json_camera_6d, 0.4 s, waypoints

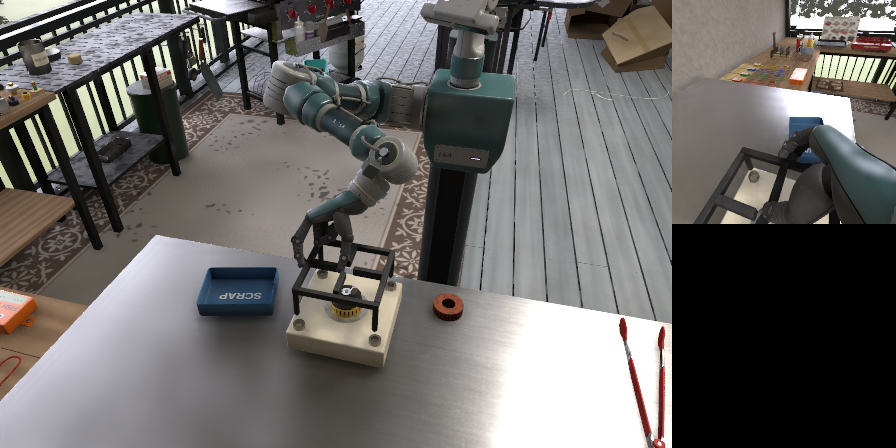R -27 69 895, -12 99 3, -96 -13 25, 55, tips 15 11 125, 23 80 125, 7 81 125, -10 43 56, -22 42 51. Base. Camera 736, -3 -80 -60
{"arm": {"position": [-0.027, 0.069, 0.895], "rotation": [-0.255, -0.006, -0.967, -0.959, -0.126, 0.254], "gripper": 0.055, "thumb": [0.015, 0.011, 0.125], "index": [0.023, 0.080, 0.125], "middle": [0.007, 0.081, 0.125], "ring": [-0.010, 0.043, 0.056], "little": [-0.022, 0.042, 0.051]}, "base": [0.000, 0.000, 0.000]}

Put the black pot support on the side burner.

{"arm": {"position": [-0.024, 0.078, 0.901], "rotation": [-0.266, -0.009, -0.964, -0.957, -0.120, 0.265], "gripper": 0.040, "thumb": [0.023, 0.052, 0.114], "index": [0.022, 0.059, 0.122], "middle": [0.005, 0.060, 0.120], "ring": [-0.010, 0.043, 0.056], "little": [-0.021, 0.041, 0.052]}, "base": [0.000, 0.000, 0.000]}
